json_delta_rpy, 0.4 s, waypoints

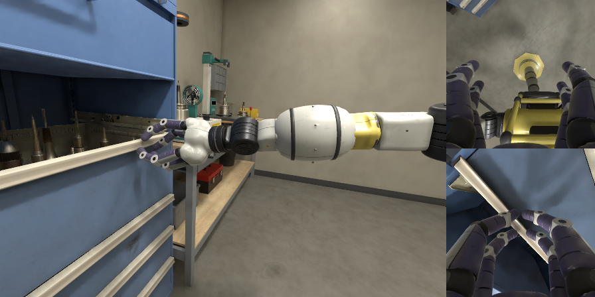R 1188 33 135, 81 55 -22, -49 41 -77, 5, tips 30 -15 235, 29 16 235, -29 27 238, -29 -21 236. L 440 158 401, 0 0 -100, 0 -100 0, 202, tips 29 117 235, 29 -117 235, -29 -117 235, -29 117 235. Camera 484 253 310, 78 -59 -23, -59 -80 5

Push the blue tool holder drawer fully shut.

{"right": {"position": {"x": -22.7, "y": -9.7, "z": -0.2}, "rotation": {"roll": 0.8, "pitch": 1.4, "yaw": 0.0}, "grip": 0.24, "thumb": {"thumb_x": 0.0, "thumb_y": -22.8, "thumb_z": 0.0}, "index": {"index_x": 0.0, "index_y": 22.3, "index_z": -0.1}, "middle": {"middle_x": 0.0, "middle_y": -20.2, "middle_z": -17.1}, "ring": {"ring_x": 0.0, "ring_y": 22.8, "ring_z": -19.1}}, "left": {"position": {"x": 0.5, "y": 1.1, "z": 0.0}}}
